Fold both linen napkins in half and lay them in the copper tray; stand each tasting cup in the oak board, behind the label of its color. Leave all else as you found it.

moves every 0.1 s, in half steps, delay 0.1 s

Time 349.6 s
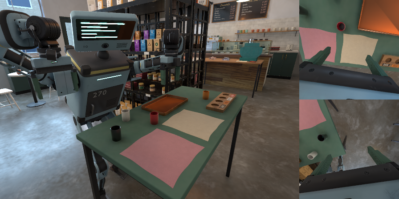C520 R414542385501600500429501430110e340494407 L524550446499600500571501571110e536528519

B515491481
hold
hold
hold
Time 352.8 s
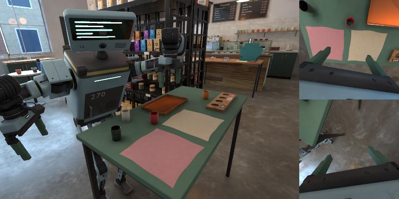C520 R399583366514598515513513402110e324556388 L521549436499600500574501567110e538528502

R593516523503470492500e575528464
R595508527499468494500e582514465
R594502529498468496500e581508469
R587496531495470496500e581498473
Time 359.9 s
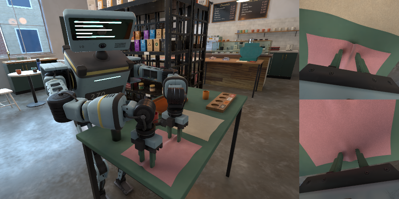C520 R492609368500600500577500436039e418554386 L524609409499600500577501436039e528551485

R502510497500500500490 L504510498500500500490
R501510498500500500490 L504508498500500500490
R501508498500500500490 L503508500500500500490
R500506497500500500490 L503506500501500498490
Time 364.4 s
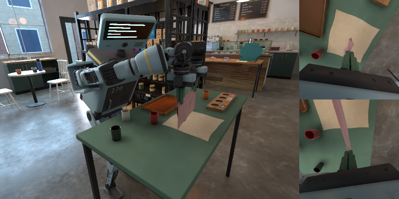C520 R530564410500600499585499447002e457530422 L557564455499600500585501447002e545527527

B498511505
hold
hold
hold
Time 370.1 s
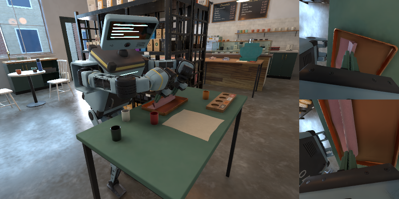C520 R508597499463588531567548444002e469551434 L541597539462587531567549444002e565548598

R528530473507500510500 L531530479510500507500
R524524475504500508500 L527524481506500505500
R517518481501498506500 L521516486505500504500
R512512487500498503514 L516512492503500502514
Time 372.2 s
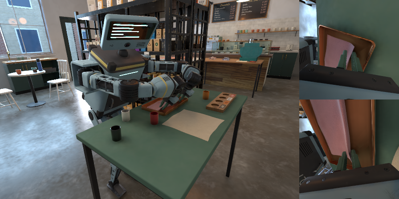C520 R517605491460586533566551445015e471555437 L550605531461586533566551445015e566551589

R517502488479500471500 L515502486478500473500
R517494488479500471500 L517492488478500473500
R516480489479500474500 L514480488479500474500
R513462490481502475500 L513462490480502477500
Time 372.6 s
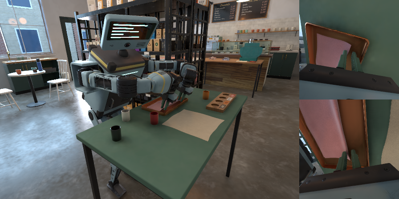C520 R520605489478596519574529439015e470549435 L553605529478596519574529439015e566549595

R510446490484502478500 L510444490483500479500
R509432484486500482500e492440497 L511432486486500482500
R513428477486500485503 L513428477486500485503
R520440460488500489500 L519438459488500489500
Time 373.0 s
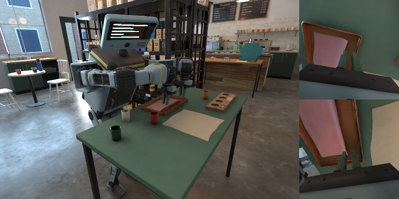C520 R522594486493600506576509436015e468539433 L556594526493600506577509436015e565544599

R524460443493500492517 L522458441493500492514
R529478422 L529478419
R533494407500500500518 L531494406500502497518
R537504402 L533504397e503492397
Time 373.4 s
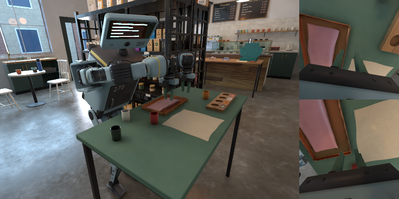C520 R527584475500600500577500436032e465533430 L560584514500600500577500436032e566540590

R538506401500502500511e488504486 L534506395500500500511e496494399
R536506399 L533506397e489494399
R536504399498500499500 L533504397
R533514404 L532512401500502497500
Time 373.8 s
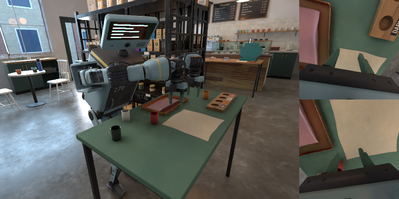C520 R534584453500600501576501435057e463534427 L567585492499600500577501436057e565538568

R532514411 L531514406
R528522431 L525522424
R520530450 L520530445
R512536471 L513538470
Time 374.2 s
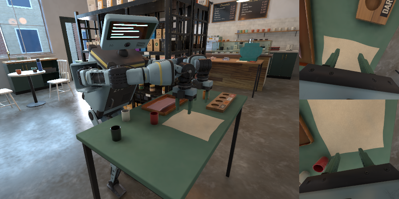C520 R540588434500600501576501435057e464538429 L573588472499600500576501435057e559540547

R505536486 L505538486
R502532497 L502532497
R503520500 L501520498
R500510500500502500500 L500510500
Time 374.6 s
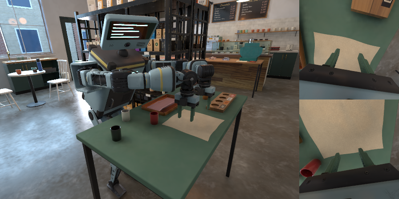C520 R542595430500600500576500435057e465542429 L575595468500600500576500435057e557544542

hold
hold
hold
R501508498 L499508502
R500516497500498500500 L496516502
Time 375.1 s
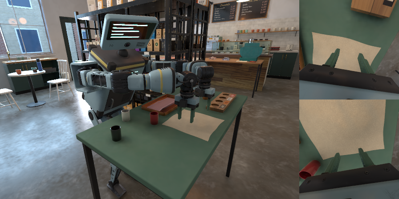C520 R542596430500600500576500435057e465543429 L575597468500600500576500435057e557544543

R501528496e500508500 L495528504500498500500
R500536493500498500500 L495536504
R499540494500498500500 L495540504e502514504
R500540497 L495540504502498501500e500512503
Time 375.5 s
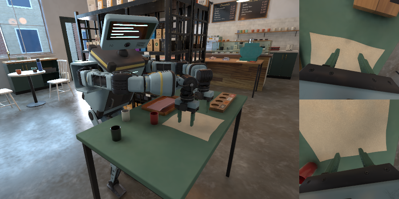C520 R542602428500600500577500436057e466545429 L574602469500600500577500436057e557547544

R500532497 L496532502
R501524498 L497524500500500500500
R500514500 L500514500
R499512502 L502510501
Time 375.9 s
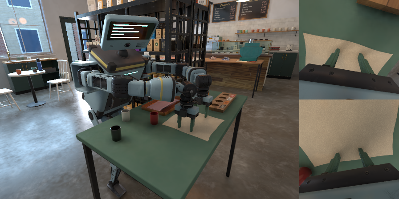C520 R542609428500600500577500436057e466549429 L573609469499600500577501436057e557550544

L502512501
hold
hold
hold
R500512500500500500490 L502512501501500498490
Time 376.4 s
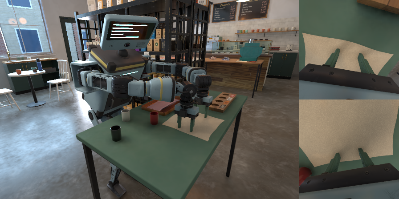C520 R542609428500600500577500436057e466549429 L573609469499600500577501436057e557550544

R500514500500500500490 L502514501501500498490
R500514500500500500490 L502514501500500500490
R501514498500500500490 L503514500500500500490
R502512497500500500490 L503512500501500498490
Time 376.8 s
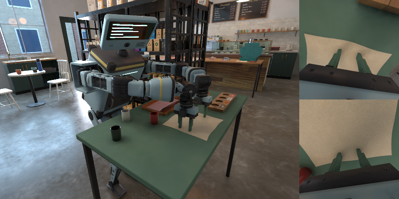C520 R541609428500600500577500436040e466549429 L572609469499600500577501436040e557550544

R502512497500500500490 L503512500501500498490
R501510498500500500490 L503510500500500500490
R501510498500500500490 L506510499500500500490
R501508498500500500490 L503508500501500498490
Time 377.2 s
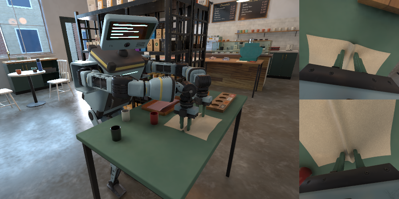C520 R541609428500600500577500436021e466549429 L572609469499600500577501436022e557550544

R501506498500500500490 L503506500501500498490
R501502498500500500491 L503502500500500500491
R502492497500500500495 L503494500500500500495
R501484498 L502484501500500500495
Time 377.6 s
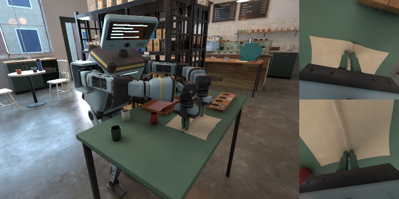C520 R542608428500600500577500436002e466549429 L573609469499600500577501436003e557550544

R500486500500500500495
L500494500
hold
hold
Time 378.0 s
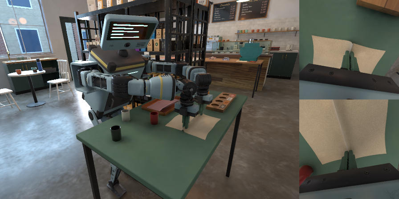C520 R542606428500600500577500436002e466548429 L573607469499600500577501436002e558549544

hold
hold
R498500499
hold
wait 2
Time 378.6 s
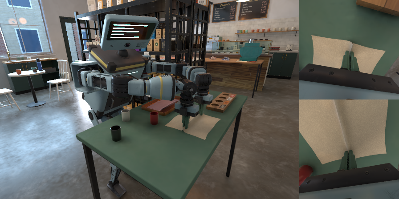C520 R542606428500600500577500436002e465548429 L573607469499600500577501436002e558549544

R500492500 L500492500
R498482499 L500480500
R498464499 L500462500
R500448500 L502446501
R500428500e502456504 L502426501
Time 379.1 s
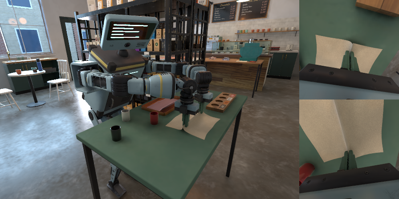C520 R542602428500600500577500436002e465546429 L573603469499600500577500436002e558547544

R498414499 L499412502
R498404499 L498402503e494448498
R496404505 L497404508e494448498
R490414520499500502500 L491414521
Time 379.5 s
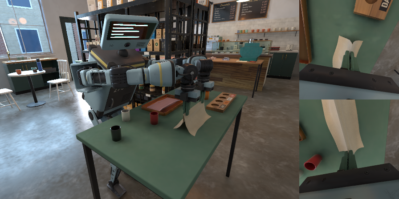C520 R542584428500600500577500436002e465536430 L573585469499600500577500436002e557538544

R482432537 L484432538502498501500
R471454558500500503500 L474452558503498502500
R460470575502500504500e481478485 L465472576502500504500e526486572
R453482588502500504500e481482485 L459484590502500504500e527494586
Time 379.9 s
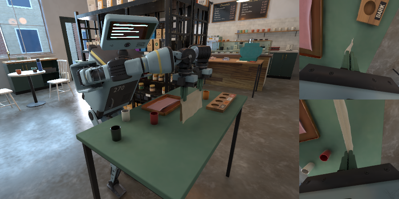C520 R538569436500600500577500436002e463528430 L569569477499600501577501437002e559531550

R450486595504500505500e486486489 L457490596504500505500e520492593
R451492598e492492497 L456494597e514482594
R452492597504500505500e497490500 L455494599505500504500e507484590
R449492597504500505500e501490506 L455492599504498505500e505494589
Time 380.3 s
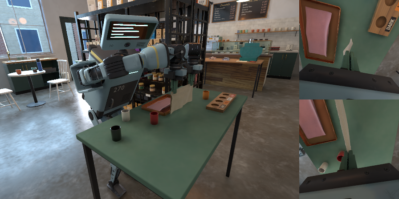C520 R529566456497600502577503437002e460525428 L560566496497600502577503436002e564528570

R449492597504500505500e506488509 L455492599504498505500e500504586
R449492597504500505500e511488516 L455492599505500506500e496502585
R449492597504500505500e514488521 L455494599
R449498594504500505500e516492522 L455498596505500506500
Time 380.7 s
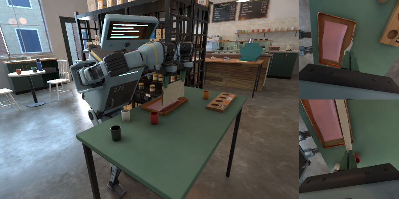C520 R519564477495600505577507437002e462522430 L551564517494600504577507437002e564528589

R447504586505500506500e515498519 L452504589507500508500
R445516576506500509500e515504516 L451516578507500508500
R442526564507500510500e513512510 L448526568508500509500
R444534550507500510500e507518500 L450534555510500510500
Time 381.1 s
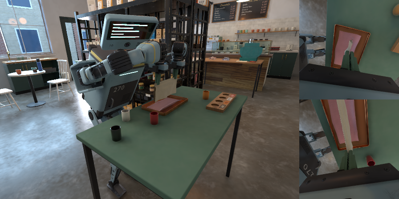C520 R508564496491599508577512437002e465521434 L541565536491599507577511437002e562530605

R451534538507500510500e506518499 L457534543510500507500
R463528525506498509500 L470528530508500506500
R476518515 L480518520506500505500
R485510506 L490510510
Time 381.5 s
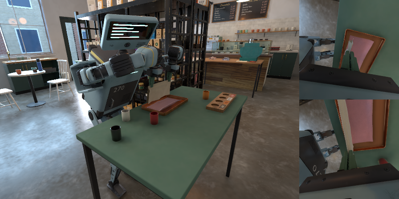C520 R499571505485598513576519438002e466525435 L532571545485598512576519438002e560533611

R492506501500500503500
hold
hold
hold
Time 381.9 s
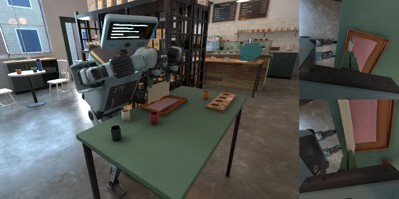C520 R498572507485598514576520438002e466526435 L530572546484598513576521438002e560533611

hold
hold
hold
hold
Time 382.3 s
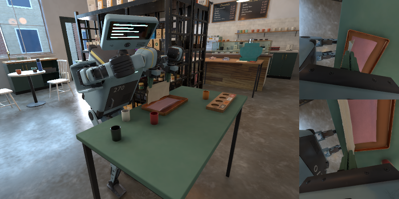C520 R498572507485598514576521438002e466526435 L530573546484598513576521438002e560533611

hold
R501508496500500503500 L504508501502500501500
R502516494501500506500 L507516500503500502500
R506528492504500508500 L511528496506500505500
R510538490506500509500 L515538494508500506500
R515544484509500512500 L521546489510500510500
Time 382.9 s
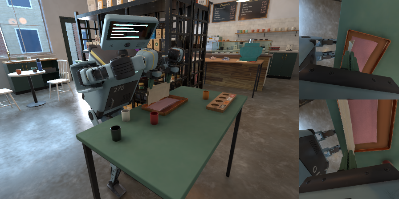C520 R498575506482597515575523438002e467528434 L531575546482597514575523438002e561535610

R520548480508498513500 L524550485512500511500
R525550477509498514500 L527550481512500511500
R527546475509500514500 L531548479512500511500
R529544472509500514500 L534546478512500511500
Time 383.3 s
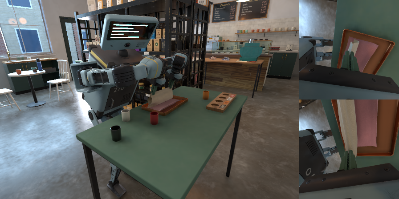C520 R503584502474594522573534441002e468538433 L535585542473594521573534441002e563540606

R531544473509500514500 L535544477512500511500e511516463
R531544473509500514500 L535544477512500511500e510514457
R532544471509500514500 L535544477512502511500e509518454
R532542471509498514500 L535542477510502510500e508520453
